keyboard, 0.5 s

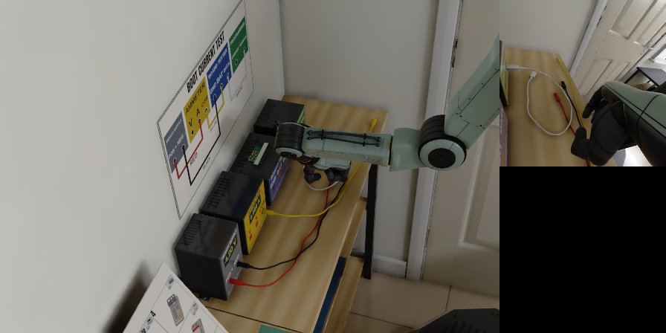R 89 1320 1298, -10 99 13, 93 4 38, 11, tips 23 35 129, 24 77 131, 8 52 89, -14 48 79. Base. Camera 1389, -6 70 72, 100 8 0

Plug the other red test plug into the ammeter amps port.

> d35 f20 w64 k1 e11 l2 x1
